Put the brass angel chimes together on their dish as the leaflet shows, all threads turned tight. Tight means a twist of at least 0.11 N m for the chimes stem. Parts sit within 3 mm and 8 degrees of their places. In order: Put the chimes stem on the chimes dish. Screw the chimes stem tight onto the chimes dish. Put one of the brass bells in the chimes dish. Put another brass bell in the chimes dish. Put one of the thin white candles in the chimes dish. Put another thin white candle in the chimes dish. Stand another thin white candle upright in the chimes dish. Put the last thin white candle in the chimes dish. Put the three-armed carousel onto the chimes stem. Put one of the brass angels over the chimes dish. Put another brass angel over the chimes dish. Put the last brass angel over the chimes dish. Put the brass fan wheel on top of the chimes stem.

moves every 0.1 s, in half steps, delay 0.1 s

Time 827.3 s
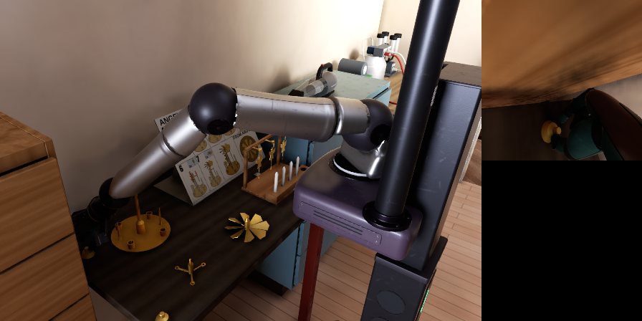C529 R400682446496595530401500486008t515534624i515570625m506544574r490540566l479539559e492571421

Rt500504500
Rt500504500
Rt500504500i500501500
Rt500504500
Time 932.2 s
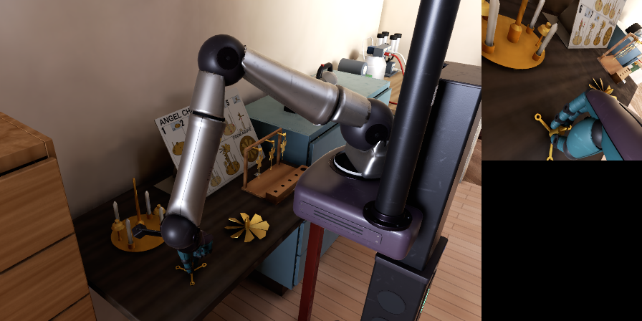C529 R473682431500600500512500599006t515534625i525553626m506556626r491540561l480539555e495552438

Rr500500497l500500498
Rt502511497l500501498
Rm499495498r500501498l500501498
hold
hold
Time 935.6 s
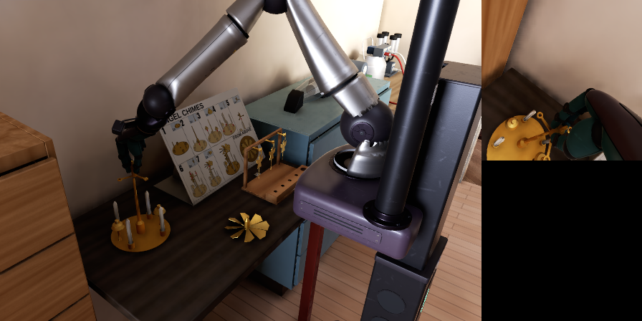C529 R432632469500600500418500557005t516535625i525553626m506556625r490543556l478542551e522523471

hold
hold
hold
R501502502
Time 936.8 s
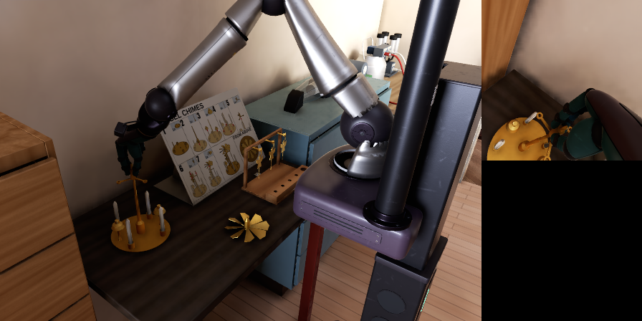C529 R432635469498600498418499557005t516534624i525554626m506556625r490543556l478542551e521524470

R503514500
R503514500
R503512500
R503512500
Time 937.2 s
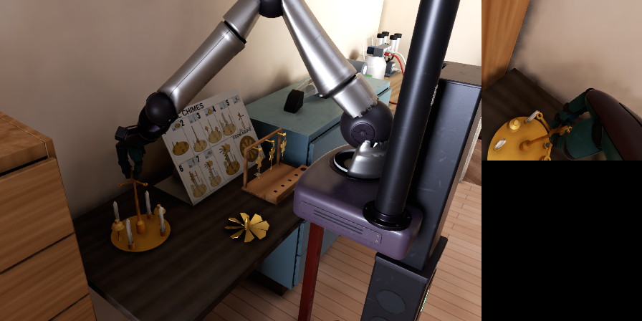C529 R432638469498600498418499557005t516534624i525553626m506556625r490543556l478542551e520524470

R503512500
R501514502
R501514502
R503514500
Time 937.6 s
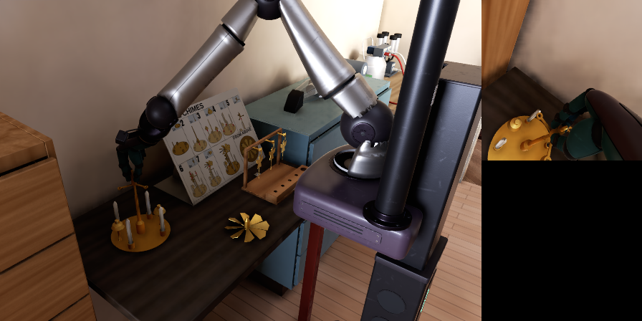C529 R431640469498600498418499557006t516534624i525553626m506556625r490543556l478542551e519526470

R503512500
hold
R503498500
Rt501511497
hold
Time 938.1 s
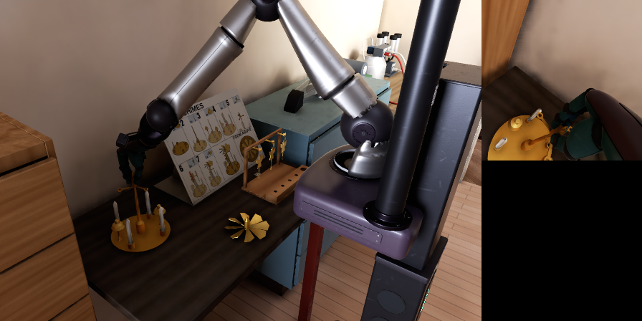C529 R431641469498600498418499557006t516534624i525553626m506555625r490543556l478542551e518526470

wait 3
R503496500t500509498i498495498m500497499
Rt500503499i499498499m500499499
Rt500499500i500501500m500501500
R503492500t500497500i500503500m500503500
R503478500t500495500i500505500m500505500
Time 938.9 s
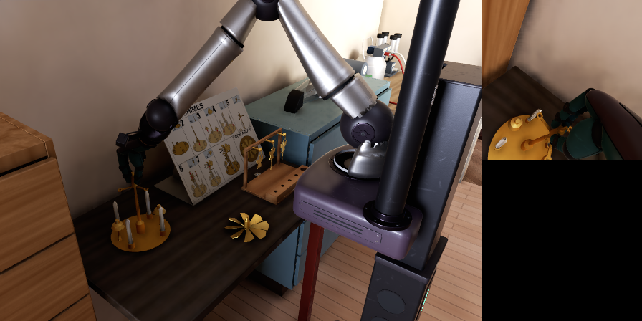C529 R431641469498600498418499557009t515532625i524555626m506557625r490543556l478542551e518526470

R503464500t500485500i502520500m500516500r500498503l500500502
R504456502499500498500t500482499i500524499m500521500r500498507l501498505
R504456502t500487499i499518499r500500505l500499503
R501466502m500508500r500500502l501498505
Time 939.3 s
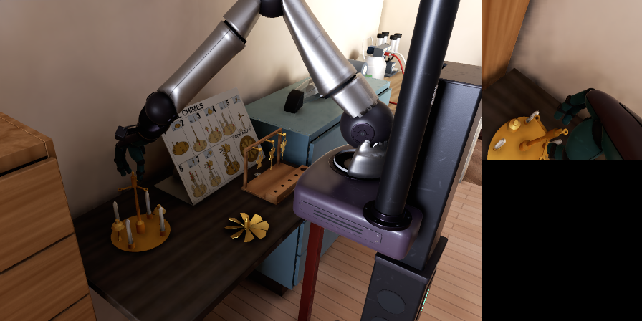C529 R432636469498600498418500557043t515517624i525575626m506575625r490541561l479541555e520524470

Rt500499500i499502500r500500502l500499504
Rl500498503
R503496500l500500502
Rr500500502
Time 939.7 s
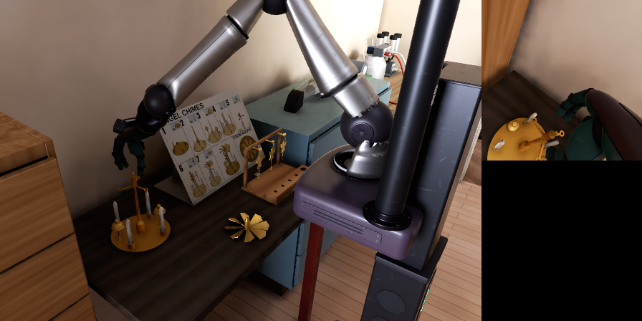C529 R431633469499600498418500557050t515514624i524579625m506579625r490541564l479539559e522523471

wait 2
Rt499497501i499504501m500496499
Rt500489502i497513502m499483489r500500501
Rt500480500i495517500m499470471
Rt500478498i494520497m500470458r500499501
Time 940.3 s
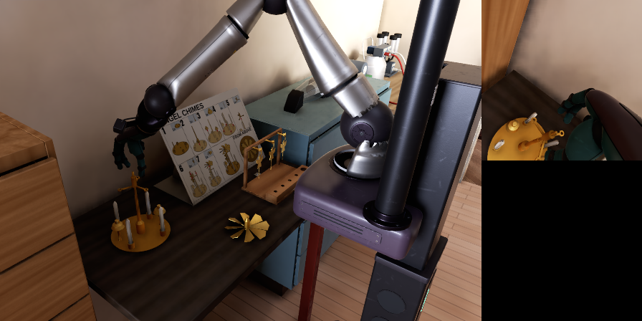C529 R431633469499600498418500557056t515507626i522589627m506567618r490541565l479539560e522523471

Rt500484497i494514497m501484465
Rm501494479
Rm500499491
hold
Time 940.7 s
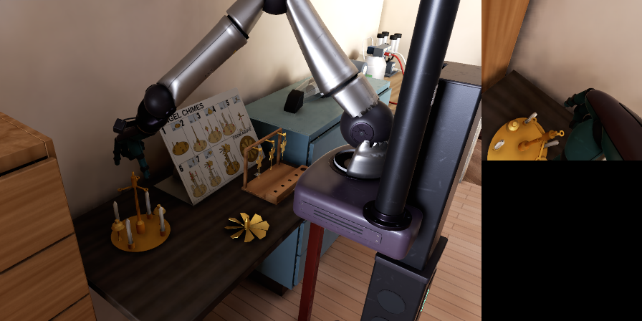C529 R431633469499600498418500557072t515488623i515606624m506544577r490540566l479539560e522523471

R507498502t500510502i500495502
R524498516497504503500t500517502i500489502
R549500532494510505500i500489501
R581500554491518508500t500511500i500488500
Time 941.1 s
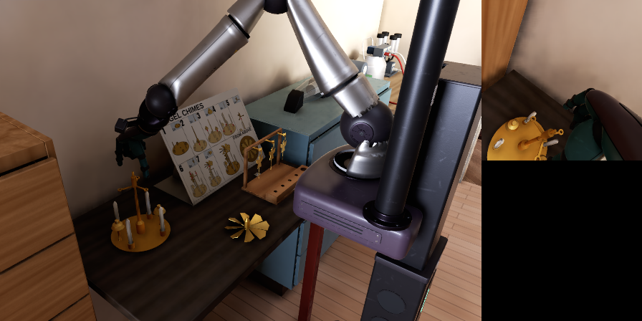C529 R433633470498600497418500558055t515500625i515597626m506543574r490540566l479539560e523523471

R610502569488522510500t500509500i500490500
R631504585488528513500t500511500i500488500
R645506591486530517500t500511500i500488500
R653506595486532517500t500509500i500489500
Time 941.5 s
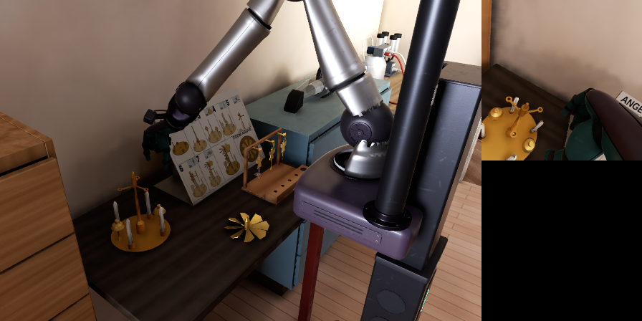C529 R449633481491599492426499567036t515513625i515583626m506543574r490540566l479539560e532516471

R656506595484532519500t500508500i500488500
R656506595486532517500t500508500i500495500e610486569
R652506593487530519500t500503500i500494500e617494574
R649506593487530519500i500499500e616496561
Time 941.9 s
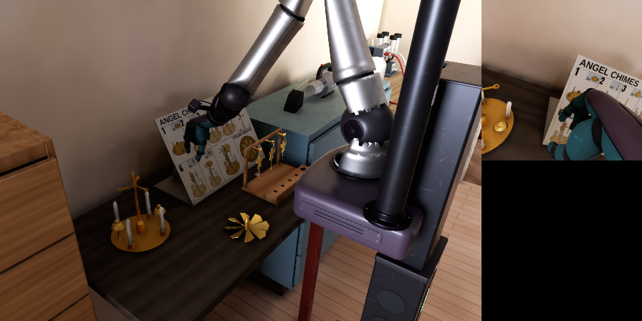C529 R472634496480597487439498579020t515523625i515572626m506543574r490540566l479539560e547511476

R650506595486530520500t500504499i500493499m500500499r500500499e612498544
R652506593486532520500t500503500i500498500m500501500r499500500e610500532
R655506594486532520500t500505499i500495499m500500499e611504528
R653512592487532519500t500500499i500501500m500500501r500500501e624516536
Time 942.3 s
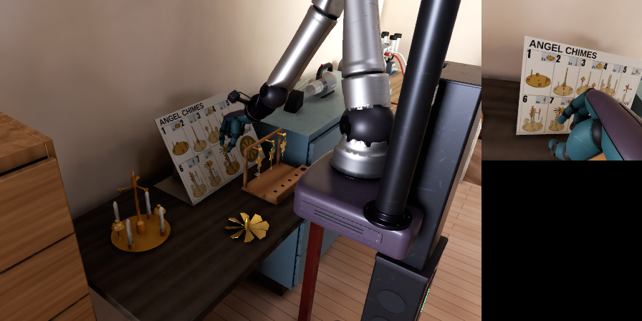C529 R495635511467593485454498589015t515526625i515568625m506544574r490540566l479539560e565511485

R653520592489532520500t500499500e641532544
R643530586490530519500
R628538577492526518500
R602538560495520515500
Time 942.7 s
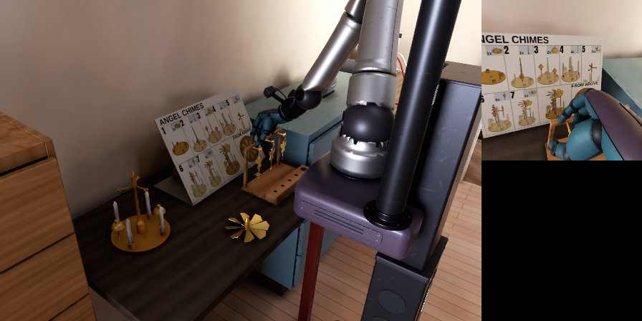C529 R520639527453587486471500596016t515525624i516568625m506543574r490540566l479539560e591517493

R575534544496516511500
R546522526
hold
R510504505
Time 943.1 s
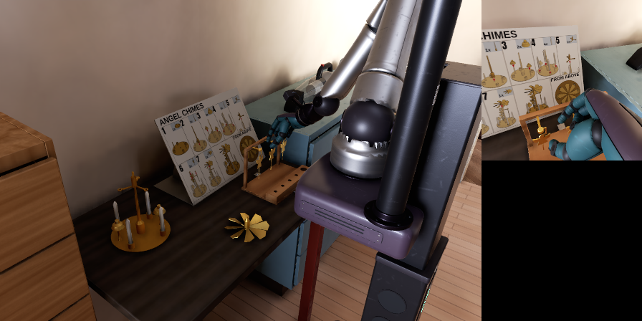C529 R529643533448585488477500597016t515525624i516568625m506543574r490540566l479539560e602523497

hold
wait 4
R497500497
hold
hold
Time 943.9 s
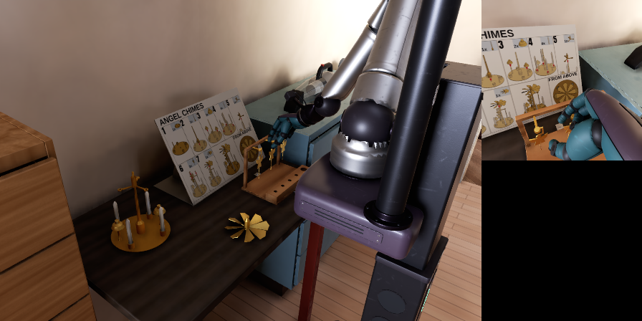C529 R530644533448585488478500598016t515525624i516568625m506543574r490540566l479539560e603524497

hold
hold
R489518496
R478538493
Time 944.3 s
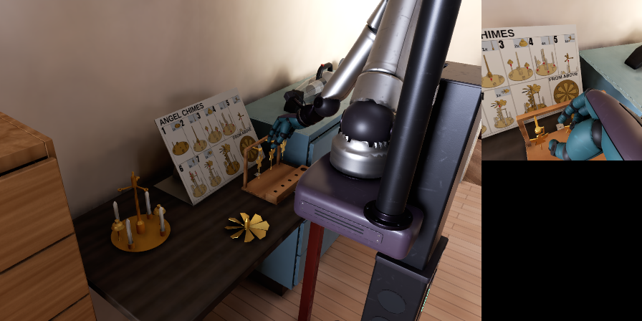C529 R529644533448585488478500598016t515525624i516568625m506543574r490540566l479539560e602524498

R464560489
R457572487
R458568488
R468556491
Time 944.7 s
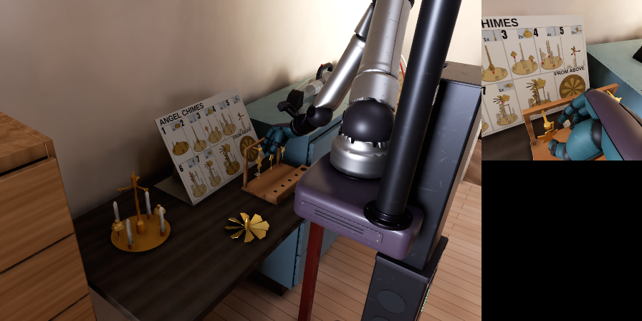C529 R523654532448585488478500597016t515525624i516568625m506543574r490540566l479539560e594532509

R479534494
R490518495
hold
hold
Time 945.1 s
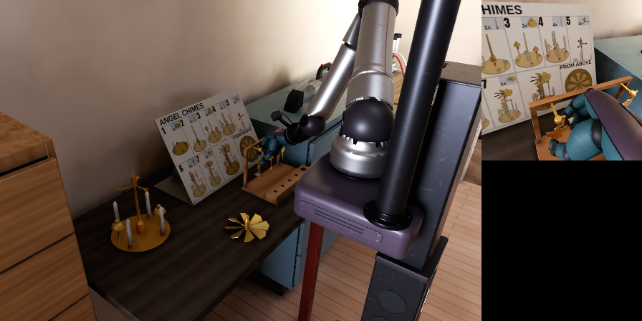C529 R521659531448585488478500597016t515525624i516568625m506543574r490540566l479539560e591536514

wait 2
Rt500506500i499496500
hold
Ri500496500
Rt500505500i501495500
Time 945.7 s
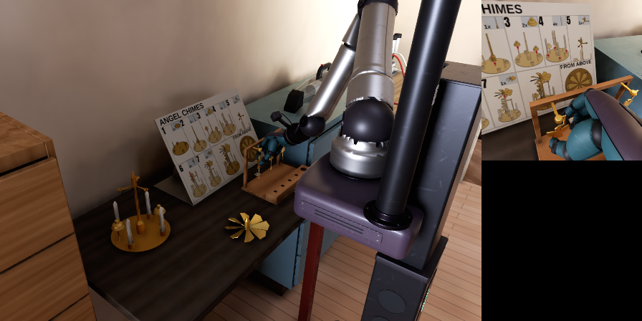C529 R521659531448585488478500598011t515529625i515566625m506543574r490540566l479539560e591536514

Rt500504500i501495500
Rt500504500i500495500
Rt500505500i500495500
Rt500505500i500495500
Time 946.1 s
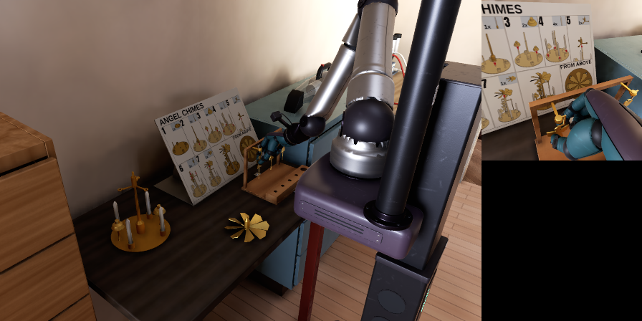C529 R521659531448585488478500598002t515534625i516560625m506543574r490540566l479539560e591536514

Rt500505500i501495500
Rt500505500i501495500
Rt500505500i501495500
Rt500504499i500496499r500500499
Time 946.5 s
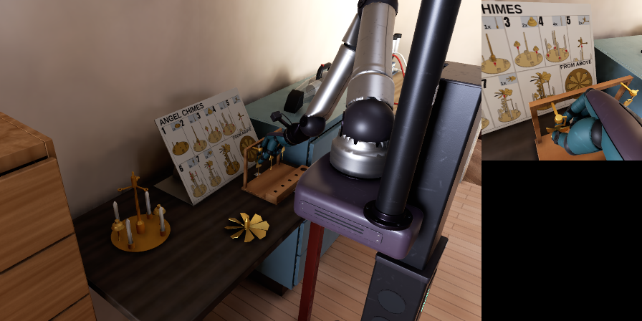C529 R521659531448585488478500598000t515539625i516555626m506543574r490540566l479539560e591536514

Rt500507497i501492497m500500497r500500497l500500498
hold
Rt501509497i502492497m500500497r500500497l501500497
Ri501492498m500500497r500500497
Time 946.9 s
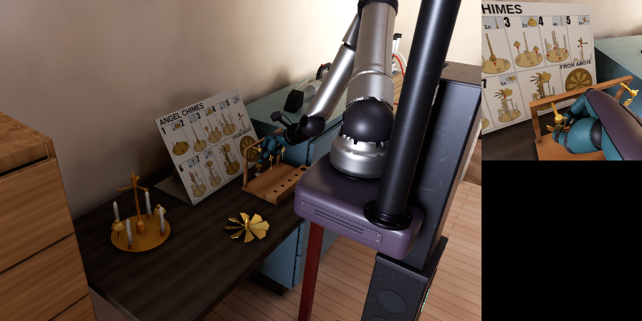C529 R521659531448585488478500598000t515541624i516553626m506543572r490540564l478539558e591536514

Rm500500497r500500497l501501498
Rm500500497r500500497l500500498
Rm500500497r500500497l500500498
hold
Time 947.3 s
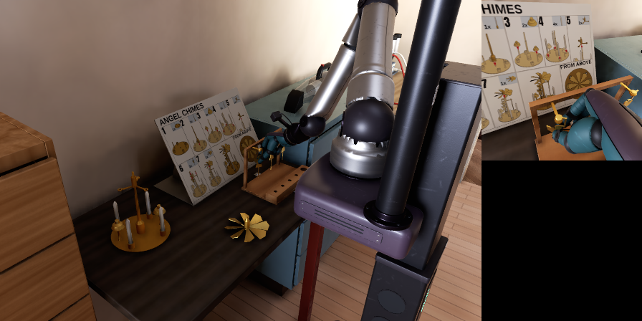C529 R521659531448585488478500598000t515541625i516553626m506544567r490540560l479540554e591536514

Rm500500497r500501498l500501498
R503492497
R505480496
R512474490m500501499r499501499l500501499
R521478482
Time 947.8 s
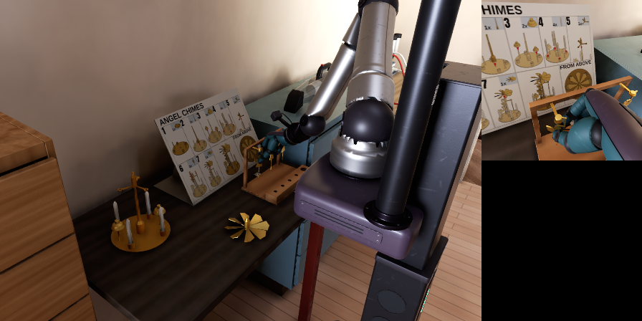C529 R521657531448585488478500598000t515541625i516553626m506544565r490541558l479541553e591534512

R523484472
R512484465500496500500
R489472454500492500500
R458456442500486500500
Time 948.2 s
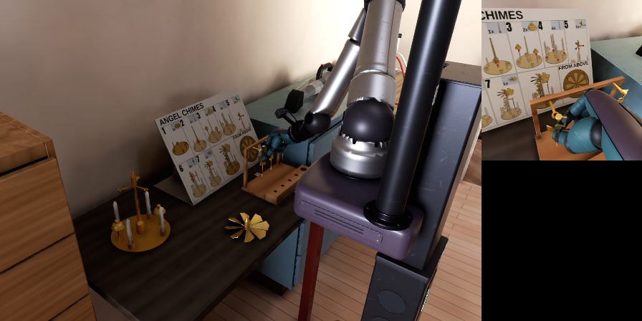C529 R524654527449585488477500597000t515541625i516553626m506544564r490541557l478542552e593531509

R429442427500480500500
R407432414500474500500
R392432403500470500500
R386440395500468500500
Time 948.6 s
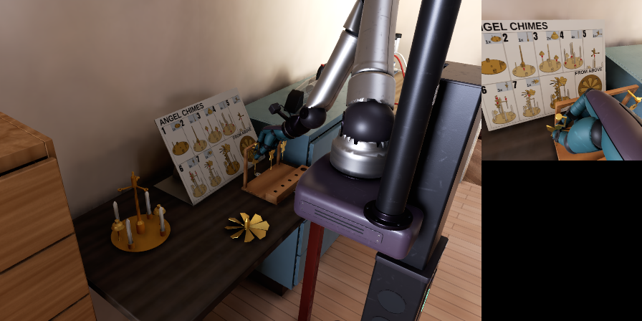C529 R515647518450585483469500595000t515541625i516553626m506544564r490541557l478542552e586524504

R379454390500466500500
R376470387500466500500
R372484386498464501500e400498488
R372494386498464501500e395510495
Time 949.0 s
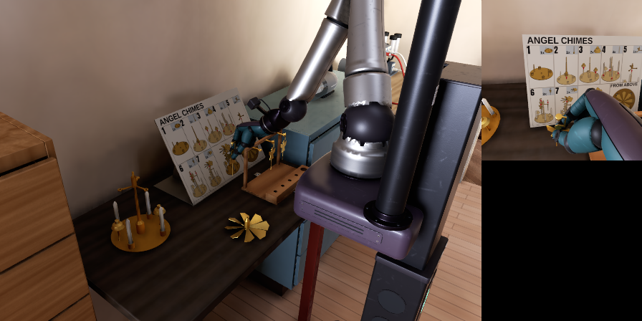C529 R494639499455585474450500587000t515541625i516553626m506544564r490541557l478542552e568517495

R372504386498464501500e391520499
R375512386500466500500e384528497
R375520386501466502500e380538495
R375528386501466502500e377546495
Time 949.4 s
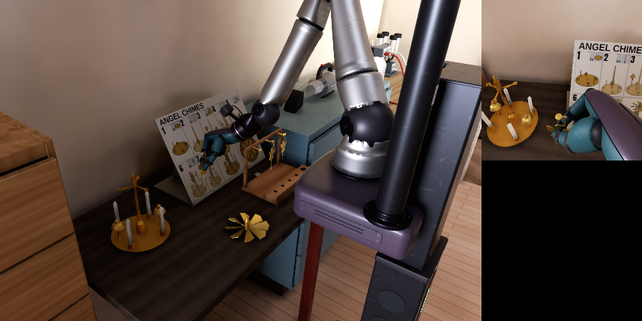C529 R473640481460585465435501576000t515541625i516553626m506544564r490541557l478542552e550521495

R383538398500468500500
R391550420500474500500
R412554450500482500500
R435552480
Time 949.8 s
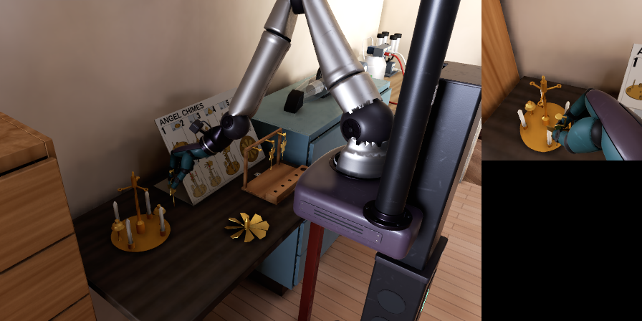C529 R457645466466585460424501565000t515541625i516553626m506544564r490541557l478542552e536527495

R461540497
R481524503
hold
hold
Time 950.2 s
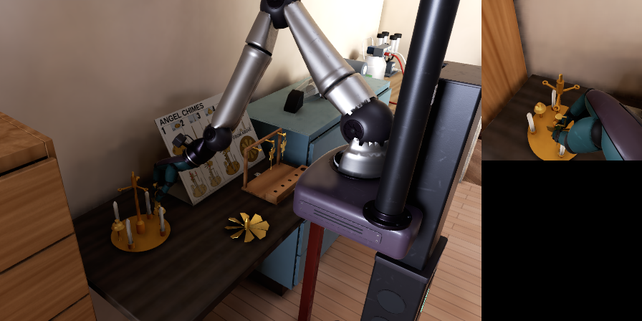C529 R448652464468585458421501561000t515541625i516553626m506544564r490541557l478542552e527535496

hold
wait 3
R504498502
hold
hold
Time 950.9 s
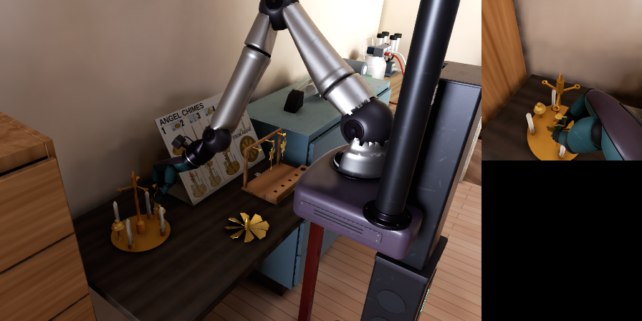C529 R448653464468585458421500562000t515541625i516553626m506544564r490541557l478542552e526536496

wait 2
R497498503
R490500506
R479500510
R475500511
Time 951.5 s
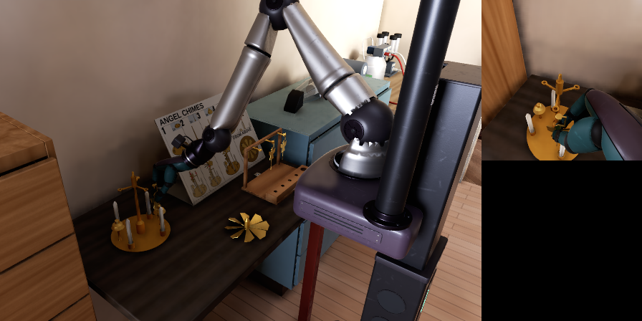C529 R447653464468585458421500562000t515541625i516553626m506544564r490541557l478542552e526536496

R474498507
R477498504
hold
hold
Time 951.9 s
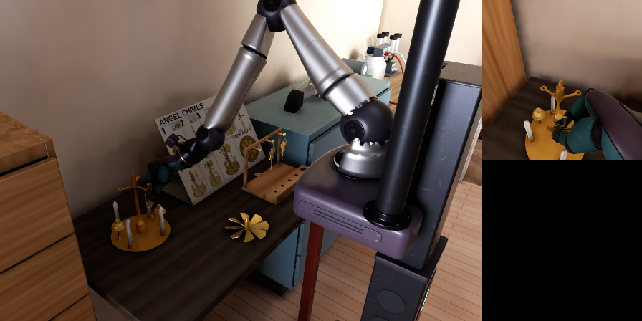C529 R443653466468585458421500561000t515541625i516553626m506544564r490541557l478542552e525537496

hold
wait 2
R499498498
R497500497
R499502496
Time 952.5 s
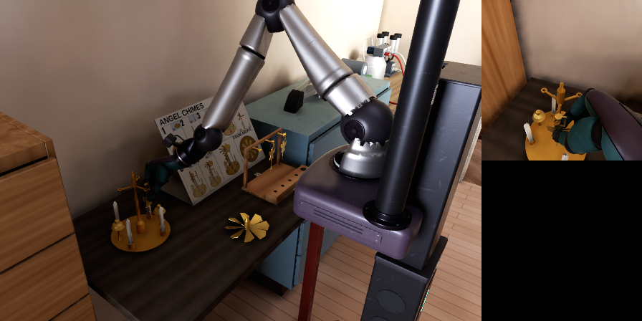C529 R442653466468585458421500562000t515541625i516553626m506544564r490541557l478542552e524537495

R500506497
R503508500
R503510500
R503512500
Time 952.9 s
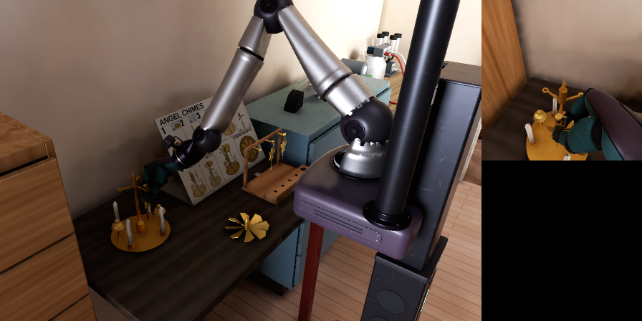C529 R441654465468585458421500562000t515541625i516553626m506544564r490541557l478542552e523538495

R503510500
R503508500
hold
hold
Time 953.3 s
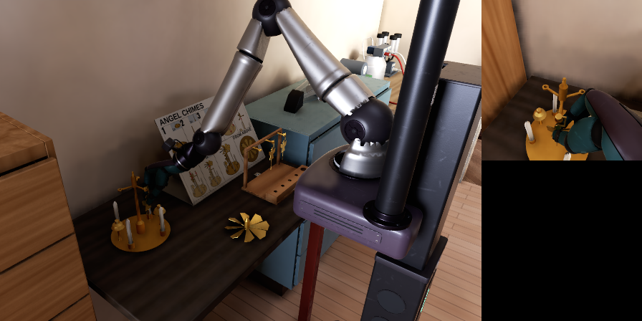C529 R441656465468585458421500561000t515541625i516553626m506544564r490541557l478542552e522539496

hold
R502498499498506501500
R500498494498516501500t501508498i501492497r500501500
R500498487500532500500
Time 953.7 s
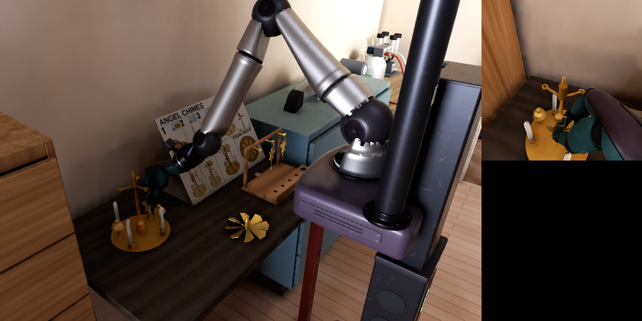C529 R441656465467585459422500563000t515541625i516553626m506544564r490541557l478542552e522540496

R496498480500550500500
R489498475501566502500
R486498475501578502500e434498393
R483498475503586500500e437510396
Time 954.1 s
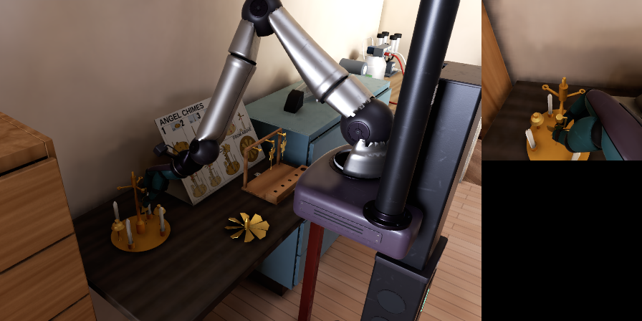C529 R439656463457584468441500581000t515541625i516553626m506545564r490542557l478542552e516537486

R482498476502590499500
R480500477500590497500
R479500479500590497500
R476500481500590497500
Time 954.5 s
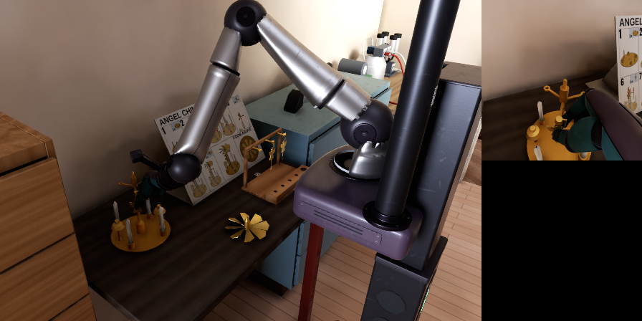C529 R435655460447584492485500599000t515541625i516553626m506545564r490542557l478542552e506540471

R474500485500590497500
R475500490499584498500
R478500493500576500500
R485500497500558500500
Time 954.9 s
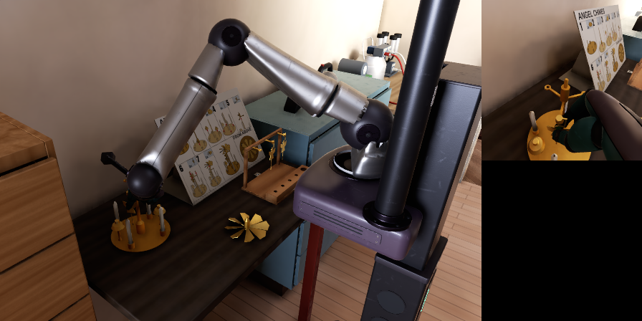C529 R430656459450585517532500595000t515541625i516553626m506545564r490542557l478542552e498549462

R490500498500542500500
hold
hold
hold
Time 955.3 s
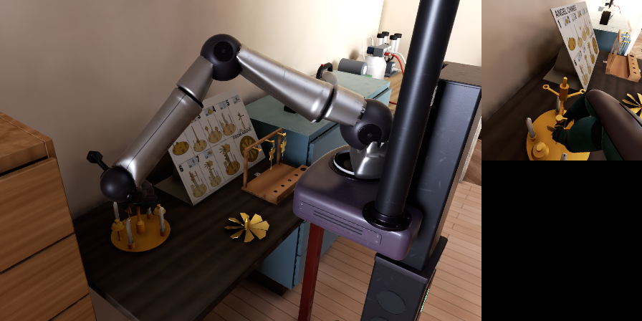C529 R429656460455585528553500585000t515541625i516553626m506545564r490542557l478542552e494556458

hold
hold
Rt501504499i501496499
R503496500t500499500i500499500
Rt500498500i500502500
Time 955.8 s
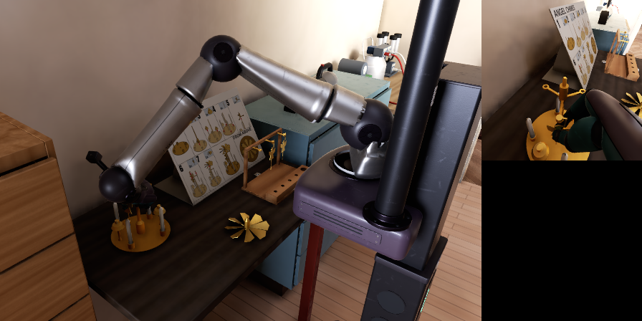C529 R428656459455585528553500585000t515541625i516553626m506545564r490542557l478542552e494556458

R506492498t500496500i499504500
R515476493t500490499i498513500m500499502r500500502l500500502
R525458489t500484499i498519499m500499505l500498504
R539436490500498500500t500488499i499516499m500500506r501497504l500499503
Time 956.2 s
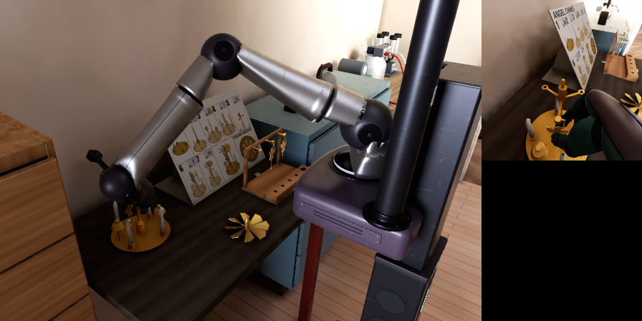C529 R430653458455585528553500585008t515531625i515563626m506544567r490542559l478541554e495554458

R551424498500496500500t500494500i500506499r500497504l501498504
R568412523500490500500m500501503r500498504
R581408551500486500500t500501500m500500502l501499503
R599414578500482500500i500498500m500500502r500500502
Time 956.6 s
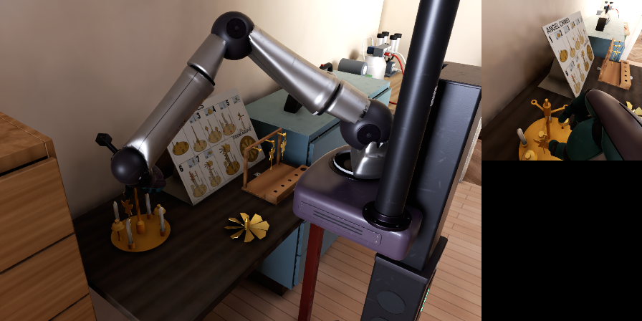C529 R439640461454585526549500587017t515524624i515570625m506544571r490539564l479539558e503540462

R612430593500478500500m500500502l500500502
R623454603500476500500m500500502r500501501l500500501
R627476607502476499500r500501501
R631490609502474499500r500501501
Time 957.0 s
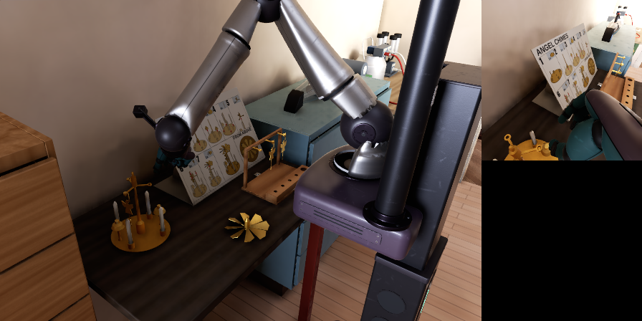C529 R454632474451584521540500592016t515525624i515568626m506544573r490540565l479539559e517527469

R631496609502474499500m500500501e614436531
R632498610499474498500
R632498610499474498500
R632498610499474498500
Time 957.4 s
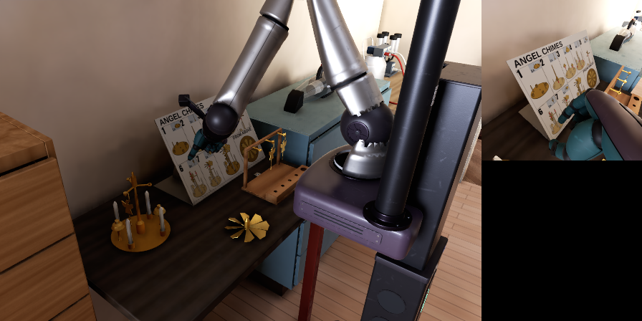C529 R476631493448584513524500597016t515525624i515568626m506544574r490540566l479539560e540514475

R632500608500474500500
R632500608500474500500
R632500608500474500500
R630500605500476497500e606488522
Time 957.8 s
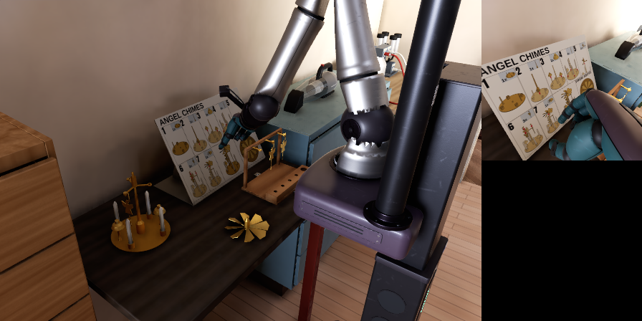C529 R493631509447584506512500599016t515525624i515568626m506544574r490540566l479539560e553509475

R626500600500476497500
R622504598500476497500
R620506597500476500500
R622516598500476500500
